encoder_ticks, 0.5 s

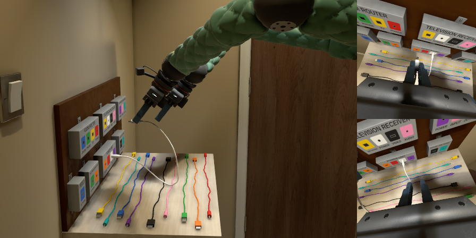R joints 104 36 -116 106 -124 62 -93, 882 -127 1023, 61 -4 -79, -7 -100 0, 21. L joints 105 24 -115 94 63 -59 81, 941 19 1046, 60 -1 -80, -2 -100 0, 10. Torso joints 716. Base. Camera 759 1258 1300, 4 -98 -20, -100 -4 0
3234,2458,726,3251,636,2754,991,21,3238,2321,738,3112,2766,1380,2968,10,716,0,0,2048

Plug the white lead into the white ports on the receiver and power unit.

3258,2544,711,3283,642,2761,978,21,3208,2234,753,3001,2786,1385,2948,0,716,0,0,2048
